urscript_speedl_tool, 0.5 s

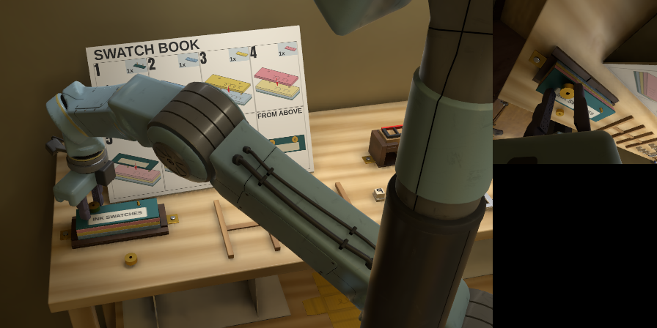R -275 709 798, 0 100 1, 39 0 92, 30. Base. Camera 763, 0 62 79, 100 0 0

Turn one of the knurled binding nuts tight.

speedl(in_tool([0.015, 0.004, 0.000, 0.01, 0.01, -1.13]), a=5)
rq_move(147)
set_base([0.000, 0.000, 0.000])
